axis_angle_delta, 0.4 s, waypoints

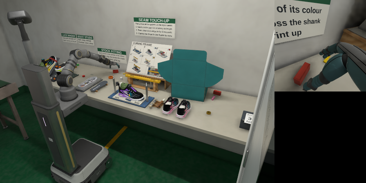R 714 5 88, 48 32 -82, 56 -83 0, 78, tips 13 -6 104, 17 84 106, 3 85 105. Base. Camera -909 -1337 922, 73 48 -48, 52 -85 -7

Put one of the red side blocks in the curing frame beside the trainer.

position: 2.5 1.3 -3.9; rotation: -0.07 -0.03 1.00 0.5; gripper: 7.8; thumb: 0.0 0.0 0.0
base: 0.0 0.0 0.0
